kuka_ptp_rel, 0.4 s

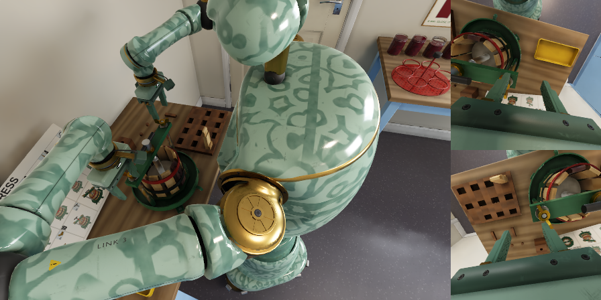R joints 101 36 -93 108 129 -108 106, 438 -139 1080, 0 0 -100, 0 100 0, 61. L joints 116 40 -110 119 129 -92 102, 396 155 1080, 0 0 -100, 1 100 0, 61. Torso joints 384. Base. Camera 25 366 1628, 21 -56 -80, -96 -27 -6

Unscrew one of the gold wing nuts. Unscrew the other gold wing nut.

R: PTP_REL {A1 1.12, A2 -1.14, A3 -1.00, A4 4.67, A5 -0.15, A6 1.64, A7 4.88}
R: GRIP(61.9)
L: PTP_REL {A1 -2.07, A2 -4.18, A3 1.59, A4 -6.36, A5 0.74, A6 -1.04, A7 -1.35}
L: GRIP(61.6)
